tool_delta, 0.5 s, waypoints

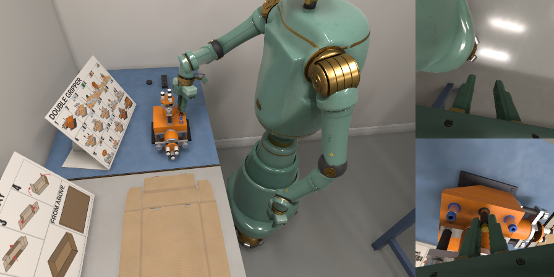R -90 712 879, -16 98 -13, 62 -1 -78, 13. L 352 1155 584, 0 100 0, 14 0 -99, 30. Base. Camera 1638, 2 71 70, 100 -3 0

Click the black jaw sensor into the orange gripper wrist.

R502500508500500500487 L500500500 B500500500
